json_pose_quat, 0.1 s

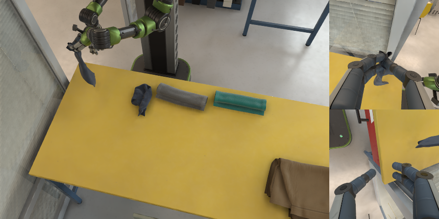R 290 -262 893, 43 0 -90, 90 0 43, 33, tips 0 -26 145, 12 25 147, -12 25 146. L 491 -237 1181, 11 -78 -62, -99 -14 0, 0, tips 0 6 145, 12 -7 147, -12 -6 147. Base. Camera 1323 444 2328, -45 -14 -88, -24 97 -3
{"right": {"position": [0.290, -0.262, 0.893], "rotation": [0.154, 0.690, 0.690, 0.154], "gripper": 0.033, "thumb": [0.000, -0.026, 0.145], "index": [0.012, 0.025, 0.147], "middle": [-0.012, 0.025, 0.146]}, "left": {"position": [0.491, -0.237, 1.181], "rotation": [0.285, 0.679, -0.590, 0.331], "gripper": 0.000, "thumb": [0.000, 0.006, 0.145], "index": [0.012, -0.007, 0.147], "middle": [-0.012, -0.006, 0.147]}, "base": [0.000, 0.000, 0.000]}

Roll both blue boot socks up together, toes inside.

{"right": {"index": [0.012, 0.025, 0.146]}, "left": {"position": [0.486, -0.234, 1.175], "rotation": [0.284, 0.682, -0.587, 0.332], "thumb": [0.000, -0.011, 0.137], "index": [0.012, 0.007, 0.141], "middle": [-0.012, 0.007, 0.141]}}
